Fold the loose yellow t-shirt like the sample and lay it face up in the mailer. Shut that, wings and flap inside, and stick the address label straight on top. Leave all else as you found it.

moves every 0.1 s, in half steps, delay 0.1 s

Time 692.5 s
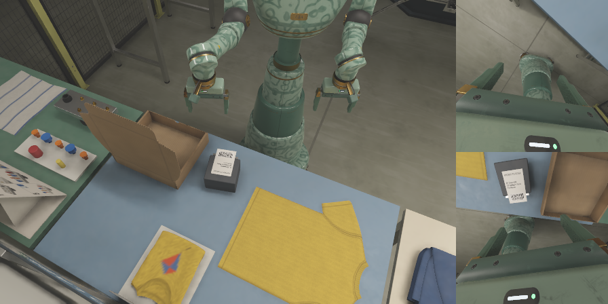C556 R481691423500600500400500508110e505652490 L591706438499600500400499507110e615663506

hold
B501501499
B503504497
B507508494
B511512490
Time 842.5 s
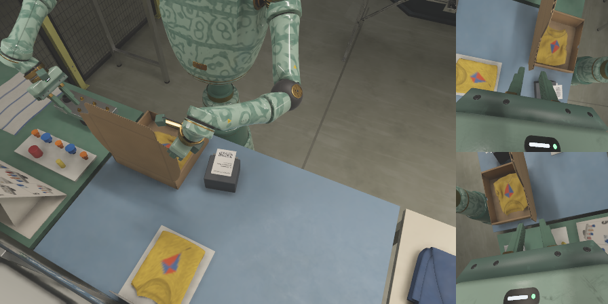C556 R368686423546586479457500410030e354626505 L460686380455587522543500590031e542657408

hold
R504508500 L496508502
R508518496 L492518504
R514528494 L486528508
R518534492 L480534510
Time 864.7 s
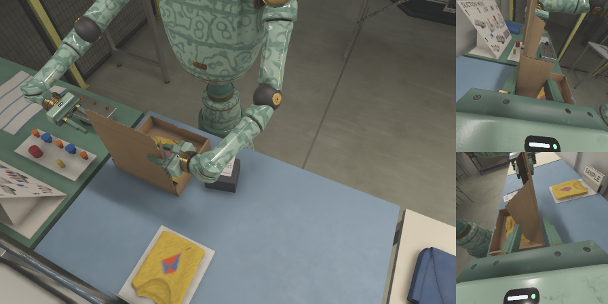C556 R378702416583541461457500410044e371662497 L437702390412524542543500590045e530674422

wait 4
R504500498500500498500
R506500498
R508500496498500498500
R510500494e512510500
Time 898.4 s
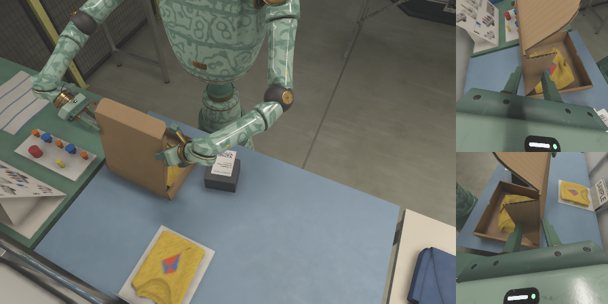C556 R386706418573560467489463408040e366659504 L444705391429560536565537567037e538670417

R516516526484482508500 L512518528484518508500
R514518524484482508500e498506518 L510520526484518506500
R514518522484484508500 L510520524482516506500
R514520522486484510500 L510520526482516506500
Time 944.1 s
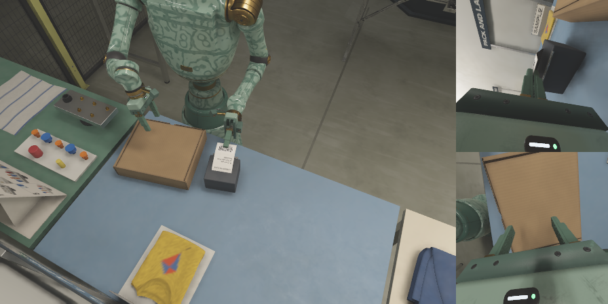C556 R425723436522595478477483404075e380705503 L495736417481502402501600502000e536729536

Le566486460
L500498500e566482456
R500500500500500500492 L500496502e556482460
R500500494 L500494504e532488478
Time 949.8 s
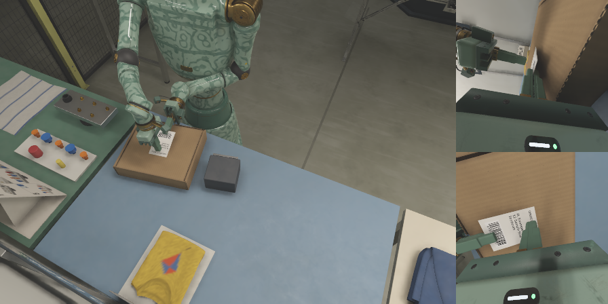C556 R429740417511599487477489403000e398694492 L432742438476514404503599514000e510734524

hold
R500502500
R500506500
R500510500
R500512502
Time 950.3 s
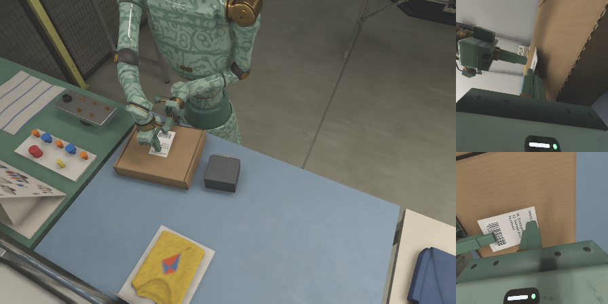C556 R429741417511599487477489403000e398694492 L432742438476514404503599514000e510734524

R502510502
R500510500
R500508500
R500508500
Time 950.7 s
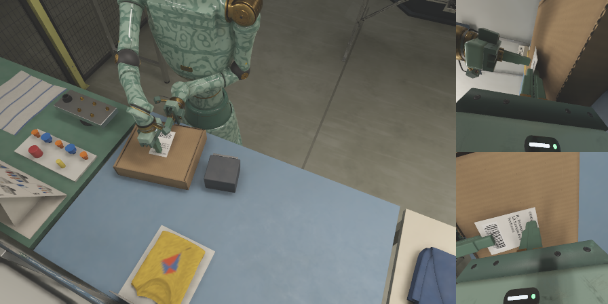C556 R429743417511599487478489403000e398694492 L432742438476514404503599514000e510734524

R500506502
R500506502
R500504500
R500504500
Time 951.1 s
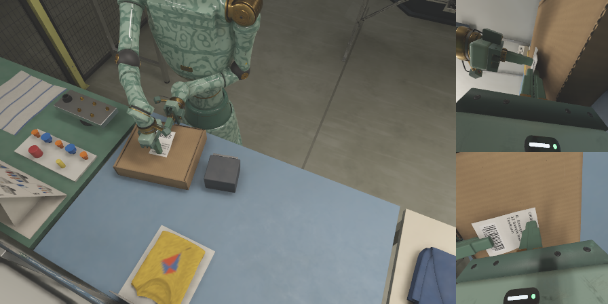C556 R429745417511599487477489403000e398695492 L432742438476514404503599514000e510734524

R500504500
R500506500
R500500500
hold
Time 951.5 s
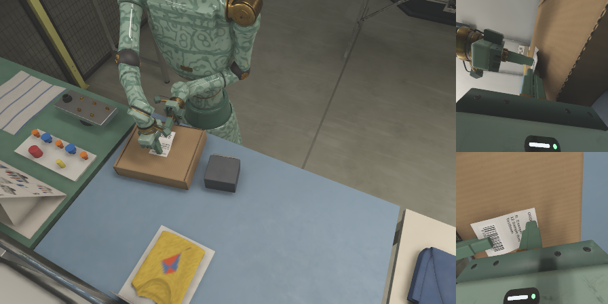C556 R429746417511599487478489403000e398694492 L432742438476514404503599514000e510734524

hold
hold
hold
hold
R500500502 L500498500500500500512
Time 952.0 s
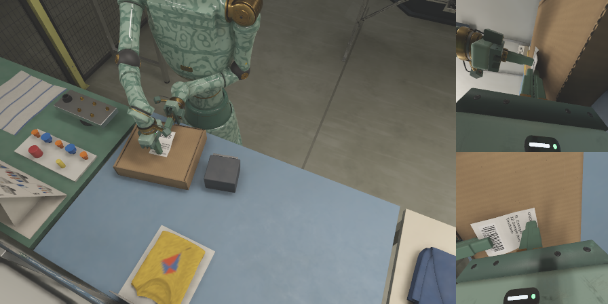C556 R429745417511599487477489403000e398695492 L432742438476514404503599514000e510734524

L500496500
R500502502 L500494500
R500502500 L500494500
L502494504
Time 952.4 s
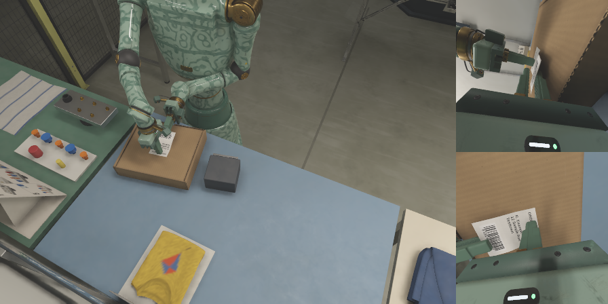C556 R429745417511599487477489403000e398695493 L432741438476514404503599514012e510734524

R500504500 L502494506
L502496510
L502496512
L504496516502500500500
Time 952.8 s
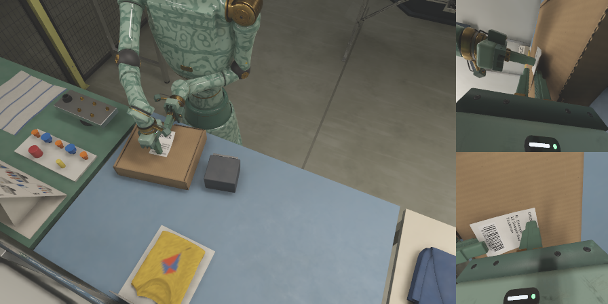C556 R429746417511599487477489403000e398695492 L433740440476514404503599514012e510733526

L506498518
L506498520
L506496518
L506498518502500500500
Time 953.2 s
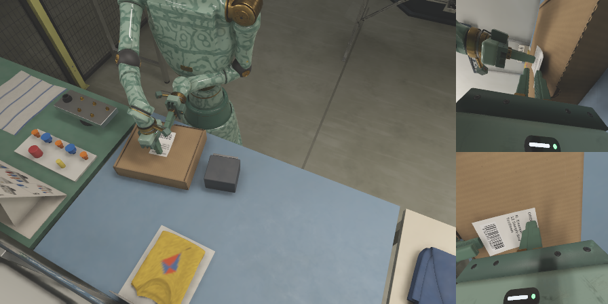C556 R429746417511599487478489403000e398695492 L434740443476515404503599515012e512733528

L508498516
L514492510502500498500
L520490504
L528488500502500500500
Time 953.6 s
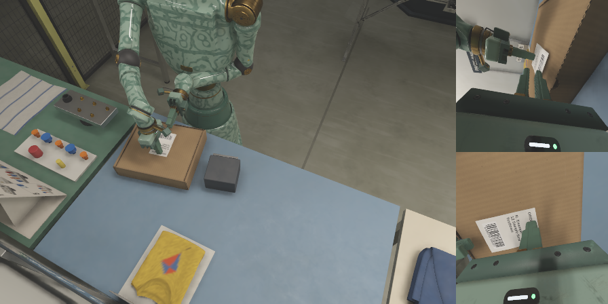C556 R429746417511599487478489403000e398695492 L437738446476517404504599517012e515733531

L536486496
L540484494502502500500
L544484492
L544486492502500498500
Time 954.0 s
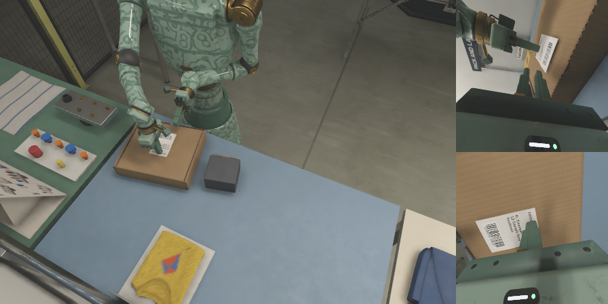C556 R429746417511599487478489403000e398695492 L445735445475519405504598518012e522732532

L544490494
L546492492
L548492492
L550492490e546490494
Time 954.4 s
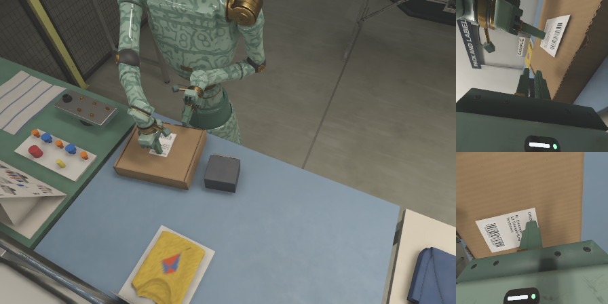C556 R429746417511599487478489403000e398695492 L454733444475520405505598519012e528731533

L552492490502500500500
L556492488
L558492488
L560494486
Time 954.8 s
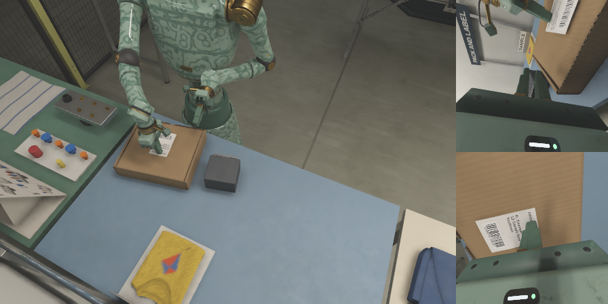C556 R429746417511599487478489403000e398694492 L466732442475520405505598520012e539729532

L562494484
L566496484
L566496484
L562498484e556468492
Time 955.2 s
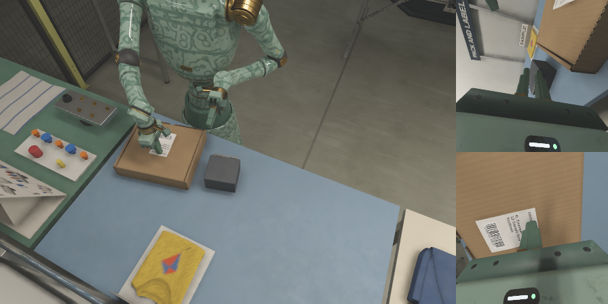C556 R429746417511599487478489403000e398694492 L479731438475520405505598520012e551723532

L556498486502498500500
L542498488
L530498492
L516500496
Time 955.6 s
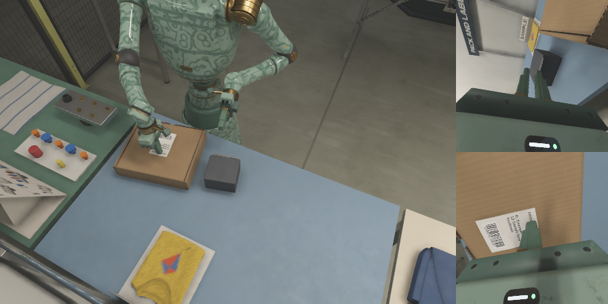C556 R429746417510599487478489403000e398695492 L490730436475521406505598521012e562717530

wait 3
L500498500
hold
R500504504
R502504506
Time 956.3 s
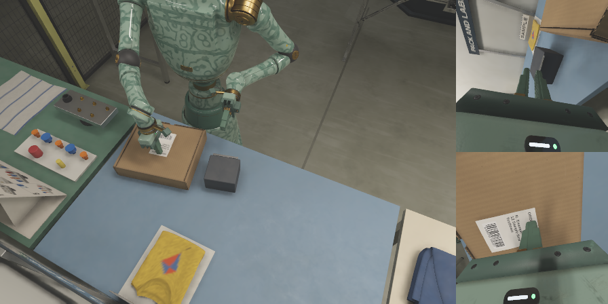C556 R429746417510599487477489403000e398695493 L491730435476521405505598521012e563716531

R504504510 L500500500
R504504516
R504504516
R504506516
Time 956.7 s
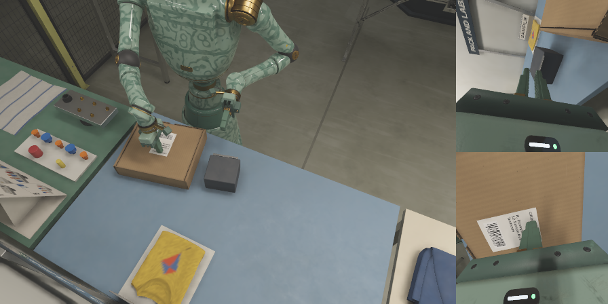C556 R429745419510598486477489403000e397697494 L491730435476521405505598521012e563716531

R504506516
R504506516
R504506516
R504506516
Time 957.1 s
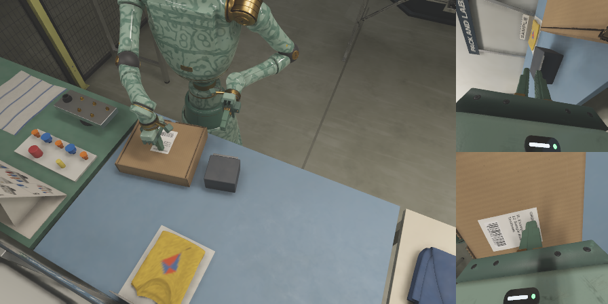C556 R430746422510598486477489403000e396699496 L491730435476521405505598521012e563716531

R502506514
R502506510
hold
hold
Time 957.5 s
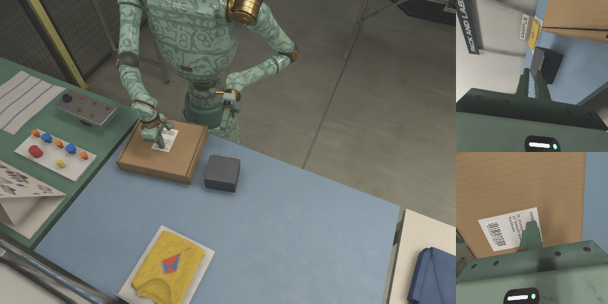C556 R431746424510598486477489403000e395701497 L491730435476521405505598521012e563716531

R500506504
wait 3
R500500502
R500496504
R502490504
R502486508
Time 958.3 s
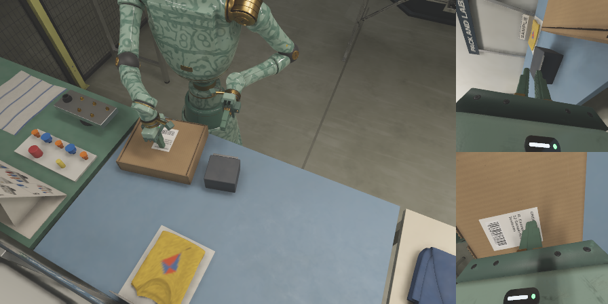C556 R431745424511599487477489403000e395701497 L491731435476521405505598521012e563716531

R504488516
R506494524
R508500528
R506504528
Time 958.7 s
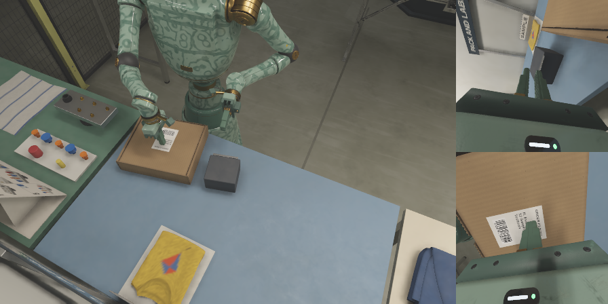C556 R431743428511599486477489403000e394703499 L491730435476521405505598521012e563716531

R504506520
R504510510
R502510504
R500510502
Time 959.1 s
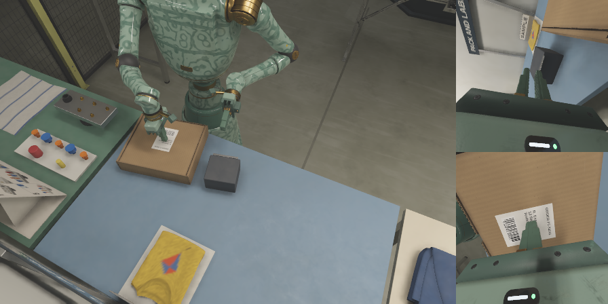C556 R433745432511599487477489403000e393706501 L491730435476521405505598521012e563716531

hold
R500506502
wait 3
R500500500
R500496502
